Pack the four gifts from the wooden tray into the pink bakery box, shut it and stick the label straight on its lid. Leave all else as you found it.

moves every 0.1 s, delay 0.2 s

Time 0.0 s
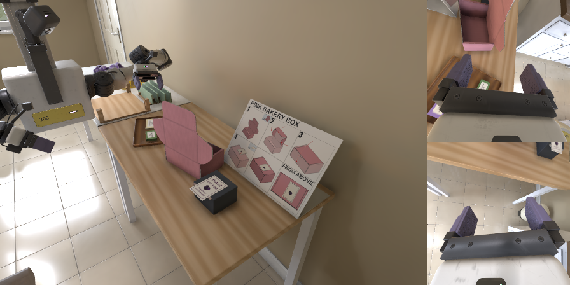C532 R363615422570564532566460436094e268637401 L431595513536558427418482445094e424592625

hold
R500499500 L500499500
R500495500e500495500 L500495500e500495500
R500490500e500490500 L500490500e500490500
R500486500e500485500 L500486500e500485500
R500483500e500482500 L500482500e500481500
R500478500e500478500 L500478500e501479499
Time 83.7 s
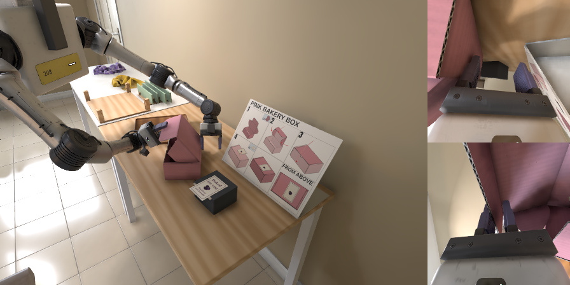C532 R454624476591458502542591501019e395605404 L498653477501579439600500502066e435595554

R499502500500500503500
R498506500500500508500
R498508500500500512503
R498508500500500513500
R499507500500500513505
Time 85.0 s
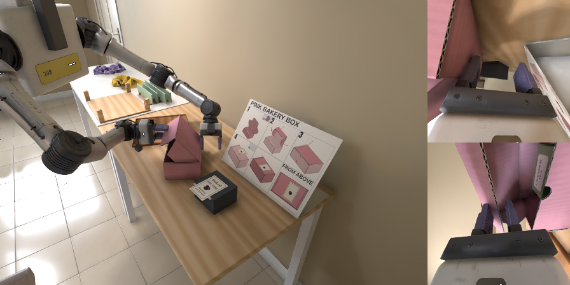C532 R453631476600509503491600500033e393603397 L498653477501579439600500502066e435595554

R500506500500500515500e503494497
R501506500500500515503
R501507500500500515500
R500506500499500514505
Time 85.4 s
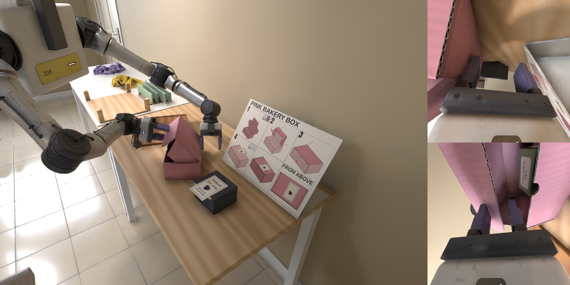C532 R452633476595531502469595499040e395600396 L498653477501579439600500502066e435595554

R500505500499500514500
R500506500500500513504
R499507500500500510500
R499508500500500508505
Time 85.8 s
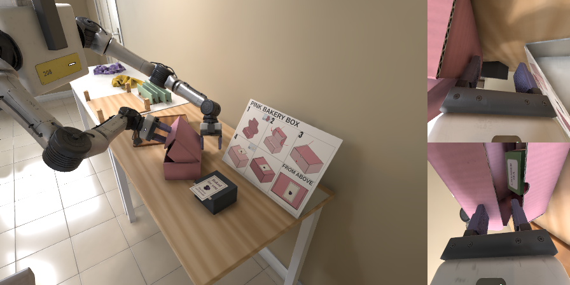C532 R452635476587549502451587499050e396598396 L498653477501579439600500502066e435595554

R499508500500500507500
R498507500500501506500
R498507500500501507500
R498508500500500506500
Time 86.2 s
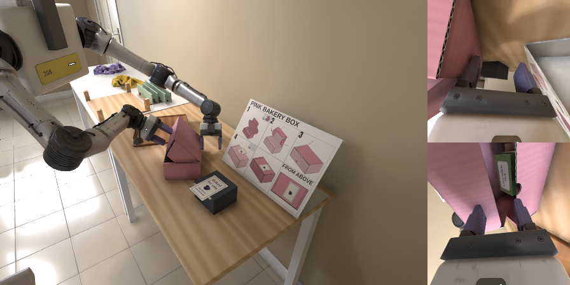C532 R451638476582557502443582499055e396598396 L498653477501579439600500502066e435595554

R497509500500500504500
R495512500
R496512499499500502500
R497511499499500502500e500501501
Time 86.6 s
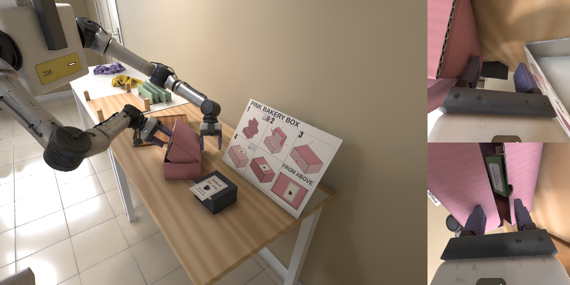C532 R450641476578562502438578499055e396599396 L498653477501579439600500502066e435595554

R497511500500500502500e500501501
R497511500500500502500
R497510500500500502500
R497510500500500502500
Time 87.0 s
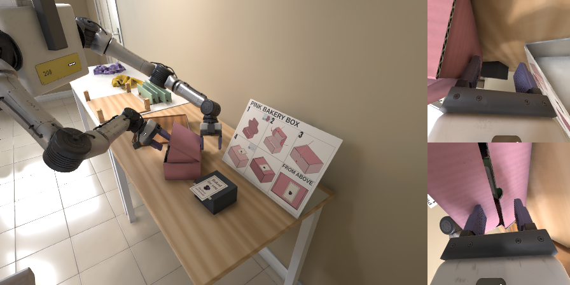C532 R448645476577564502436577499055e395600396 L498653477501579439600500502066e435595554

R496510500500500502500
R496510500
R497510500500500502500
R499508500
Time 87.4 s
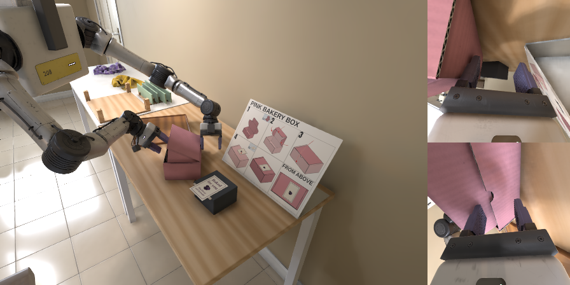C532 R446649475575566502434575499055e394602396 L498653477501579439600500502066e435595554

R500504500
hold
hold
R490498499 L501489501
